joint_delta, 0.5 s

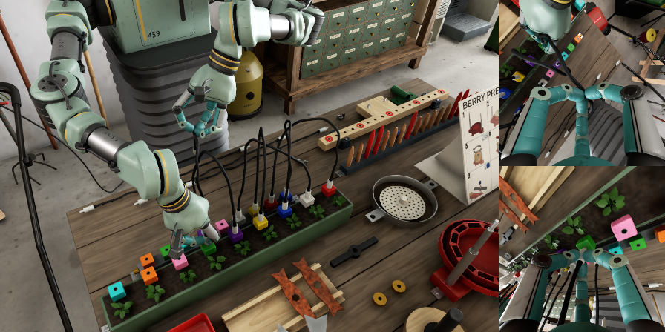R joints 83 23 -88 49 -107 90 -27, 660 -164 133, 3 29 -96, -90 -40 -15, 7, tips 0 -12 145, 8 5 144, -11 7 144. L joints 88 8 -69 80 -119 101 -67, 529 -107 312, 0 -47 -88, -30 -85 44, 1, tips 0 14 133, 5 -2 133, -6 -3 133. Torso joints 371. Base. Camera 1109 -311 802, -62 36 -70, 50 86 0

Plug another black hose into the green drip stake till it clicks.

R495497500495500496499517t499526482i471484474m530478472 L500500500498500500498499t500493495i489505492m511506492 B500500500
